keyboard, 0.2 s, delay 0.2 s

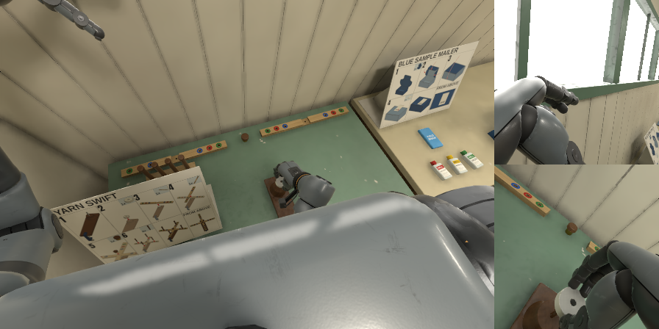R 128 675 260, -3 100 4, -31 -5 95, 32, tips 16 20 123, 26 69 125, 6 69 125, -14 63 121. L -224 153 366, 81 57 14, -14 43 -89, 96, tips 17 13 122, 29 -106 123, 6 -107 125, -18 -107 121. Base. Head -14 64. Camera 791, 0 90 44, 100 0 0

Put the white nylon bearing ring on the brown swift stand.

R> d1 f5 s1 i2 x15
